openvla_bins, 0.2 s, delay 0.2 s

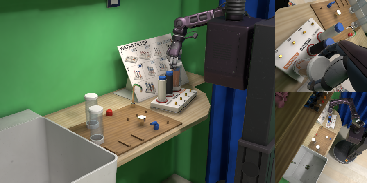R 197 -139 1894, 9 77 64, -49 59 -64, 54, tips 12 5 104, 20 71 105, 5 72 105, -8 34 55, -18 33 50. Base. Camera 733, 0 -93 -36

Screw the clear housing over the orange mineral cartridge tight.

128 128 129 127 202 157 118 128 128 128 128 126 127 128 127 127 128 128 128 129 128 127 128 128 128
